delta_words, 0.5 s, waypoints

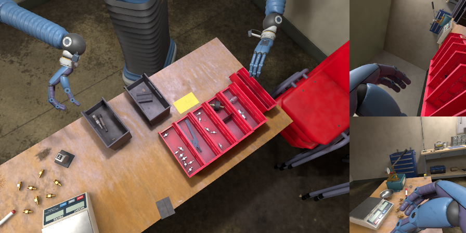R -422 811 341, 28 58 -77, -92 -8 -39, 41, tips 15 13 144, 23 70 143, 6 70 142, -11 71 138. L 391 942 570, -2 76 -65, 51 57 65, 102, tips 15 17 141, 23 -100 142, 6 -100 142, -10 -101 137. Camera 1138, 0 94 34, 100 0 0

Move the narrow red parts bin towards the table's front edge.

R down 1 close 1t500500500i500500500r500499500 L right 18 down 75 near 19 tipaway 3 cw 23 tipright 20 open 1t500500500i500500500m500500500r500500500
